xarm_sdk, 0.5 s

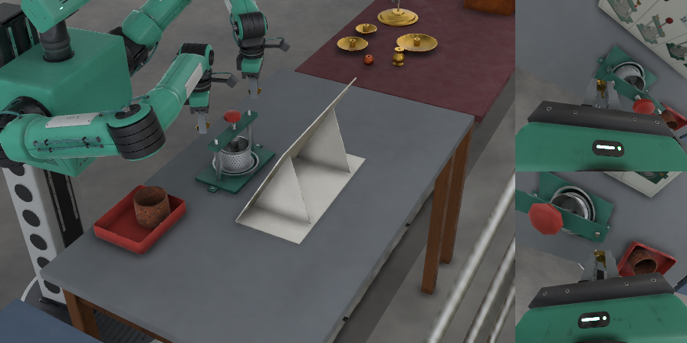R 393 113 197, -1 -1 -100, 43 -90 1, 16. L 446 332 196, 0 0 -100, 27 -96 0, 16. Camera 1230 -1259 1212, -36 72 -59, 91 41 -5
right.set_servo_cartesian([393.1, 113.3, 197.2, 179.7, 0.5, 25.6])
right.set_gripper_position(122)
left.set_servo_cartesian([446.4, 331.6, 196.0, -179.7, 0.0, 15.8])
left.set_gripper_position(127)

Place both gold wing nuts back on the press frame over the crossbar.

right.set_servo_cartesian([419.4, 129.9, 180.4, 179.7, -0.1, 22.6])
right.set_gripper_position(3)
left.set_servo_cartesian([441.3, 297.2, 178.6, -180.0, 0.3, 28.9])
left.set_gripper_position(0)
